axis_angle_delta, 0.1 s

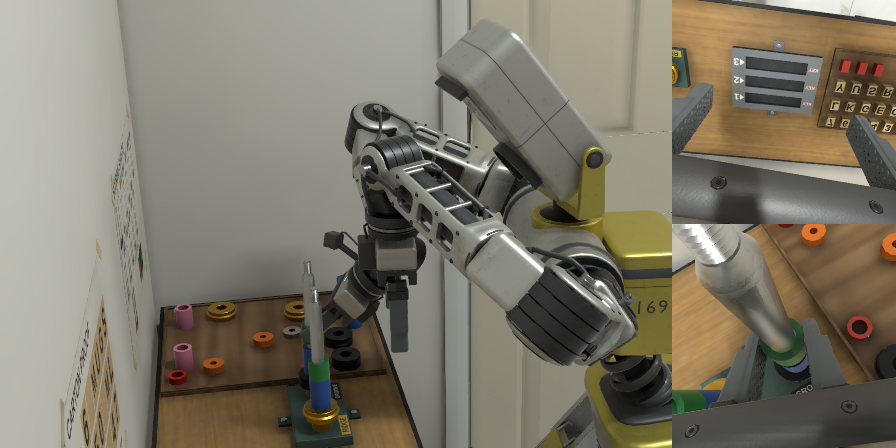R 426 -96 139, 70 -16 -69, -23 -97 0, 30. L 305 245 322, 0 0 -100, 0 100 0, 110. Base. Camera 363 1465 945, 1 -93 -37, -100 1 -5

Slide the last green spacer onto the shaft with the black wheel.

right position: 0.0 0.0 -1.0; gripper: 2.1
left position: 0.0 0.0 0.0
base: 0.0 0.0 0.0
